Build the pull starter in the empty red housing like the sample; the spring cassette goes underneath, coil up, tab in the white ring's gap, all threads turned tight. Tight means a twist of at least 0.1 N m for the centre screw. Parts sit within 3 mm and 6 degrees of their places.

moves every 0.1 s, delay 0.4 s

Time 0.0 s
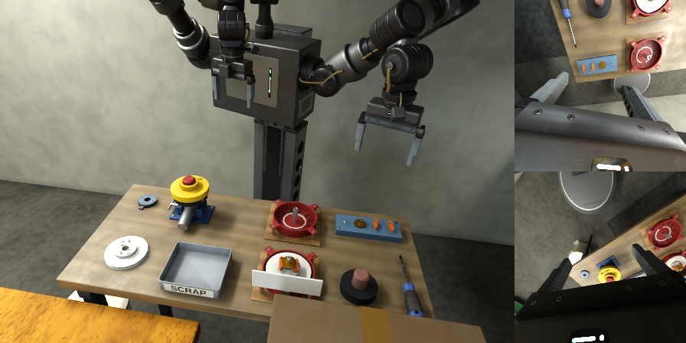C534 R482602495500600500586500448110e426521524 L576604424500600500414500551110e612526474

hold
B501500504
B503500515
R500500500 L500500500 B506500530
L502500500 B510500546
R502500499 B512501558
L502501500 B514501567
B515501571
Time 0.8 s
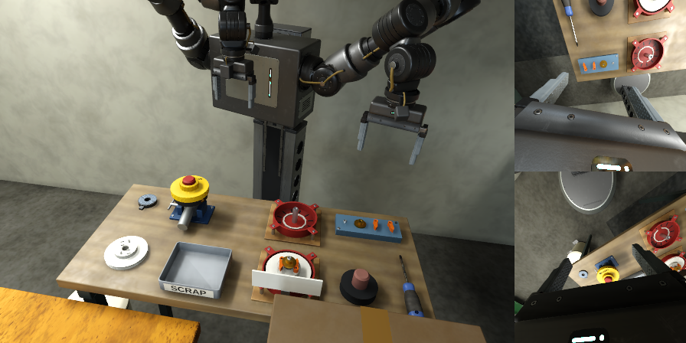C534 R483602494500600500587500451110e426521522 L579604425500600500413500549110e614526475

B516501574
B516501574
B515501570
B514501563
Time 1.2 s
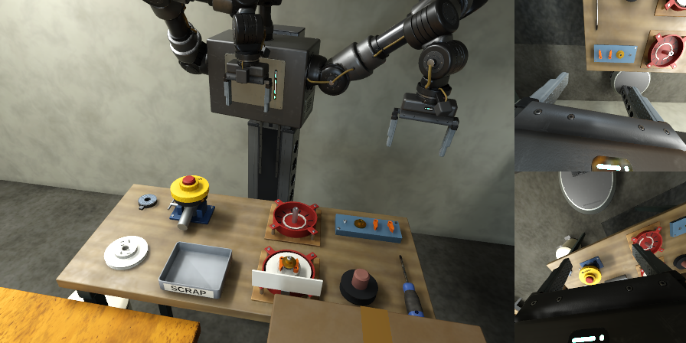C534 R495602485500600500594500467110e433521505 L601604435500600500406500533110e625526489

B511501552
B508500538
L498499500 B505500524
hold
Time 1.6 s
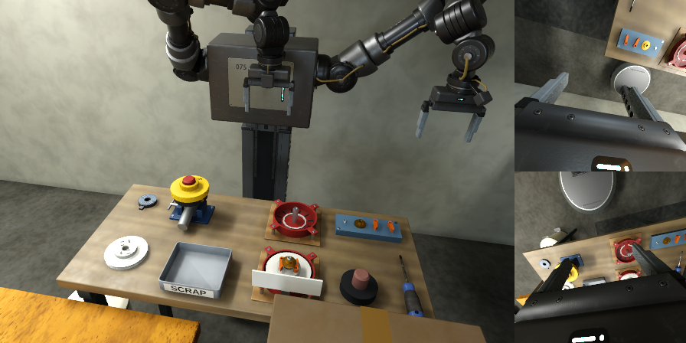C534 R510602478500600500599500487110e445521484 L624604450500600500401500513110e637526509

R498500500 L498499499
hold
R499500500
L500500500
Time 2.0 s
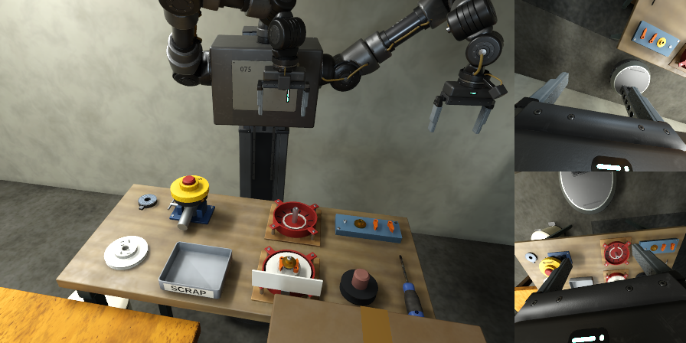C534 R518602475500600500600500497110e454521473 L634604460499600500400499502110e641526521

hold
hold
R498501500500502500500
R490504499500509500500
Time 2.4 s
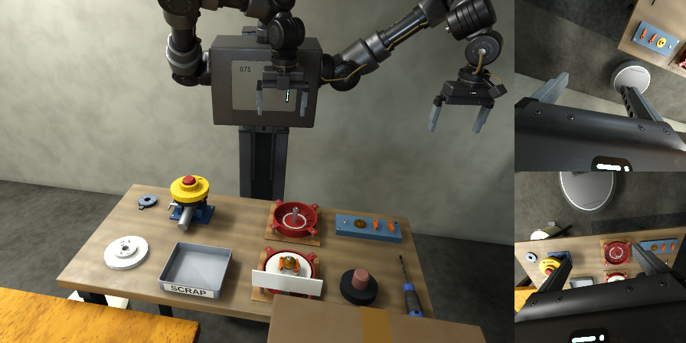C534 R518602475500600500600500497110e454521473 L634604459500600500400500503110e641526521

R479509497500519500495
R463516495500534500500
R450522493500547500494e456515484
R442526493500555500500e448510492
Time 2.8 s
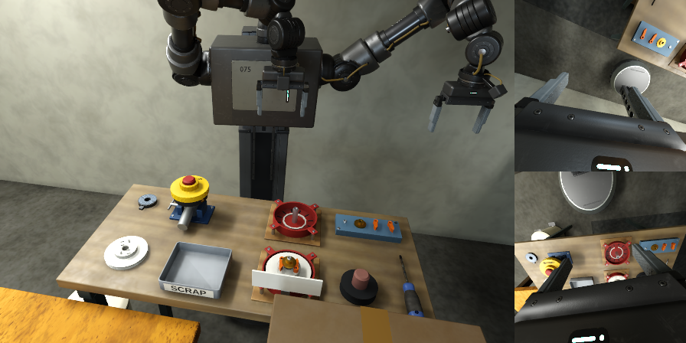C534 R517602475500600500600500495110e454521473 L634604459500600500400500503110e641526521

R440527493500557500496e446510496
R441526493500558500500e446515496
R442526493500558500497e446520496
R441527492500558500500e445522500
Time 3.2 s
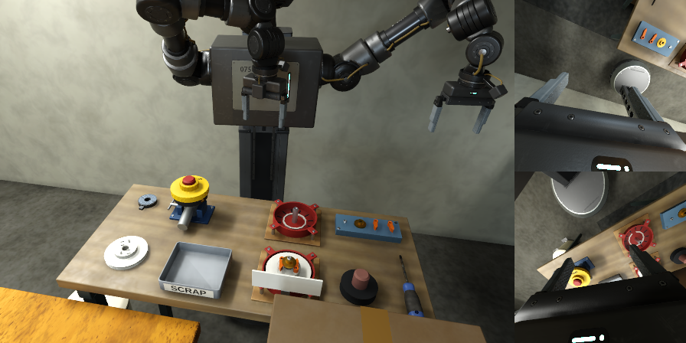C534 R502609473500600500585500448101e443526467 L634604459500600500400500503110e641526521

R440527492500557500496e445523505
R440527493500557500500e445524509
R440527493500558501496e446522514
R441527493500558501500e448521518
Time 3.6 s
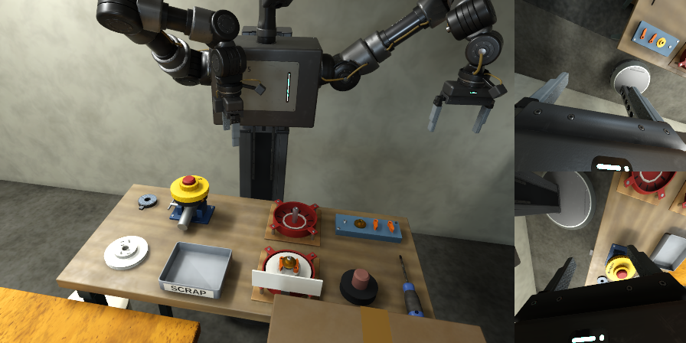C534 R479619470500600500523500403094e421531465 L634604459500600500400500503110e641526521

R442526493500558501496e452515525
R441526493500558500500e452517529
R441526492500558500496e452524530
R440527492500557500500e455531530
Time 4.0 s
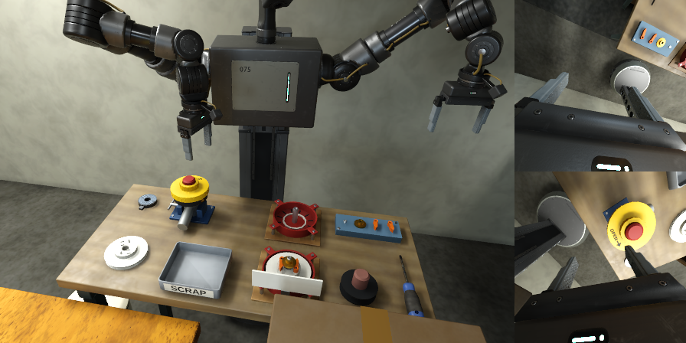C534 R455630467500600500447500415086e399541468 L634604459500600500400500503110e641526521

R443529493500554501500
R455534494499543501500
R469539496499531501500
R483541497500517501500
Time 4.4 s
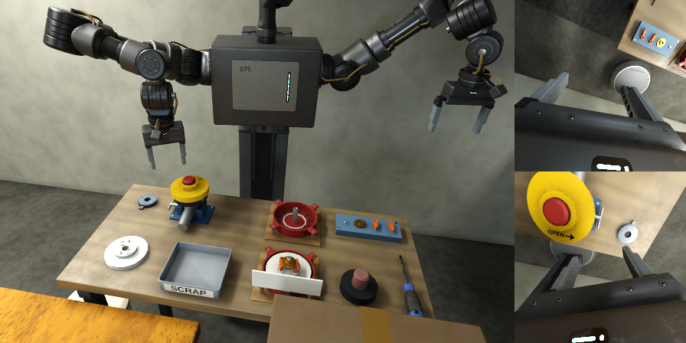C534 R432641464501600501402501478078e379549479 L634604459500600500400500503110e641526521

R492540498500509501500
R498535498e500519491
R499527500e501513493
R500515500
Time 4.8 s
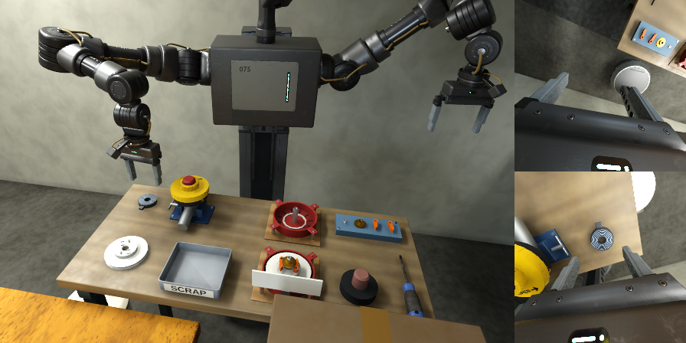C534 R415655462500600500405500532078e366562487 L634604459500600500400500503110e641526521

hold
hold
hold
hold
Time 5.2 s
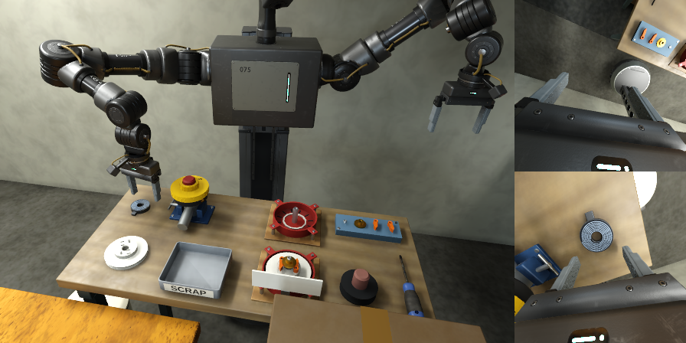C534 R414668461500600500407500537078e365571484 L634604459500600500400500503110e641526521

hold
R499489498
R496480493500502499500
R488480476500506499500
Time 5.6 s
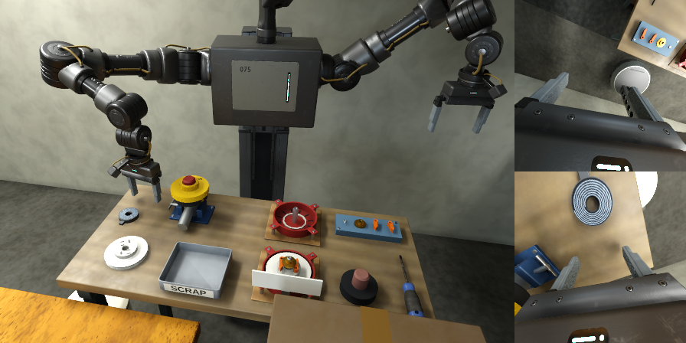C534 R414669461500600500407500537078e365572484 L634604459500600500400500503110e641526521

R479489460500510500500
R476499453500512500500
R479508458500510500500e508502488
R487516474500506500500
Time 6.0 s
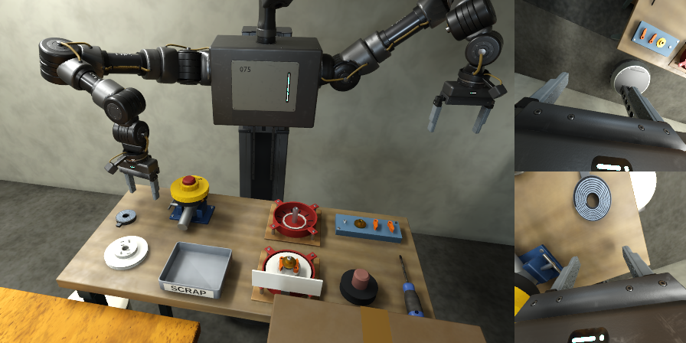C534 R413664459501600500408501538078e365570485 L634604459500600500400500503110e641526521

R495519490
R499513500
R500505502
hold
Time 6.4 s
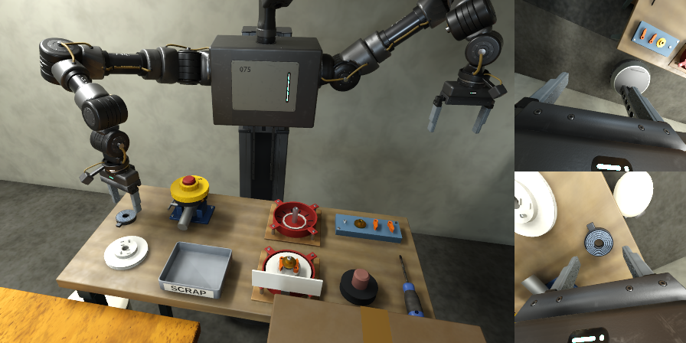C534 R405664442501600500414501551078e366569484 L634604459500600500400500503110e641526521

hold
hold
R500506499
R500511498500501501460
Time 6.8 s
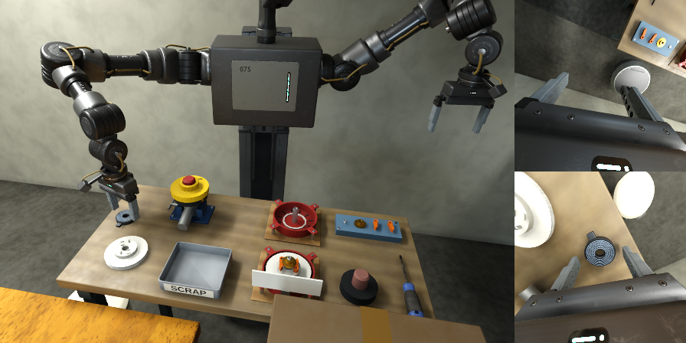C534 R404668442501600500414500551078e367572482 L634604459500600500400500503110e641526521

R500510499500501501460
R500505499500500500460
R499501500500500500460
R499500500500500500460
R500500500500500500490
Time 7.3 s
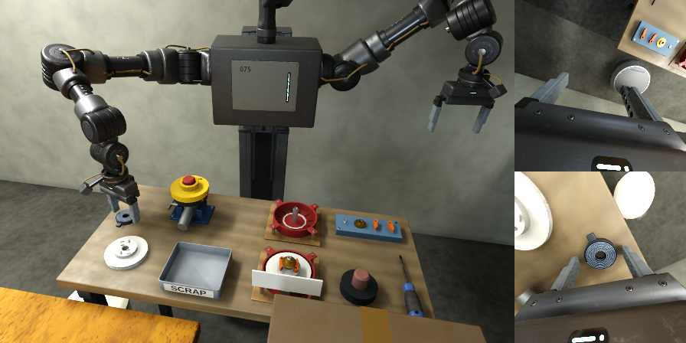C534 R404671441500600500415500552078e367573481 L634604459500600500400500503110e641526521

R500500500500500500490
R500500500500500500490
hold
hold
hold
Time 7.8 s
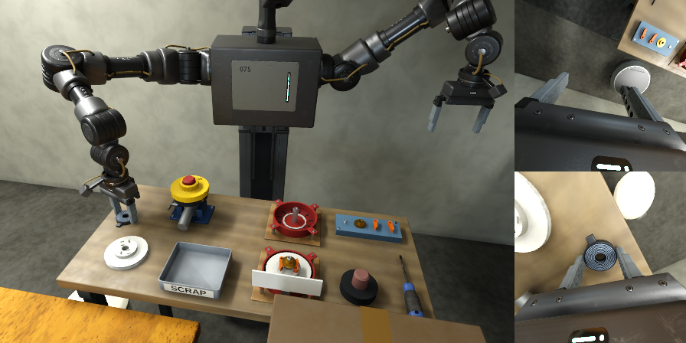C534 R404672441500600500415500552057e368574480 L634604459500600500400500503110e641526521

R500489500
R500476500
R502458500499499500500
R504446501500498500500e500470511
R507438500500495500500e504464510
R512439500501491500500e509462506
R524445499501482500500e518458500
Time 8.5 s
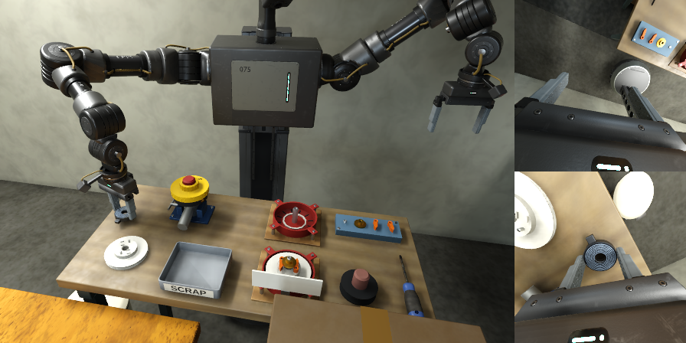C534 R404666441500600500415500552057e367572481 L634604459500600500400500503110e641526521

R535455499500473500500e525459494
R549471499500463500500
R558487498500457500500
R563498498500453500500
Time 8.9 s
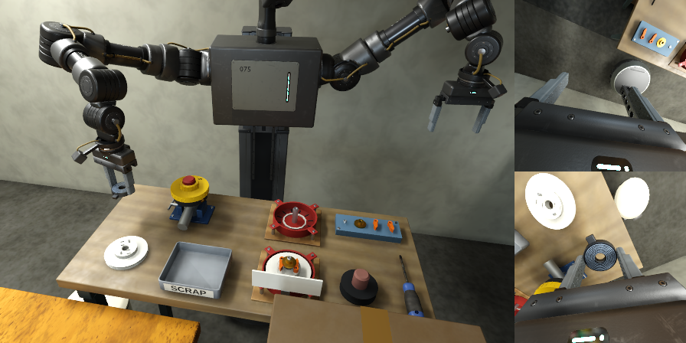C534 R408643441500600500410501544057e368559485 L634604459500600500400500503110e641526521

R563501497500452500500
R563500498500452500500e547488471
R563500498500453499500
R563499499500453499500
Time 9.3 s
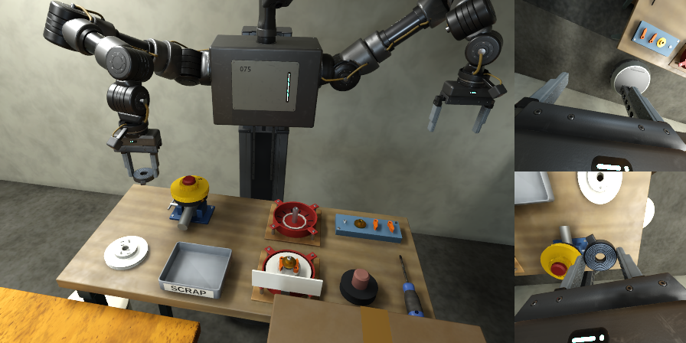C534 R427633441500600500400500494057e380546480 L634604459500600500400500503110e641526521

R562499498500453500500
R562499498500453500500
R563500498500453500500
R563500498500452499500
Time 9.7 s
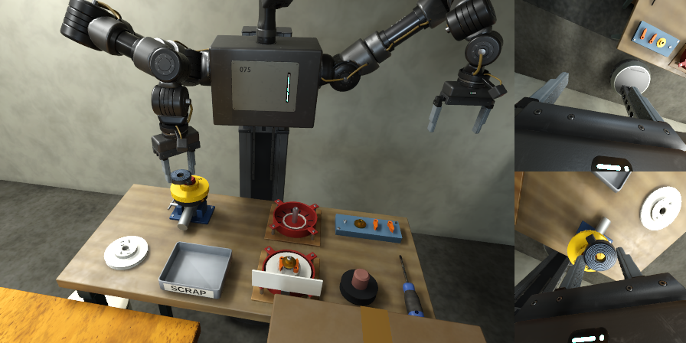C534 R452633440500600500425500434057e398542468 L634604459500600500400500503110e641526521

R563499498500452499500
R562499498500452500500
R563499498500452500500
R562500498500453500500
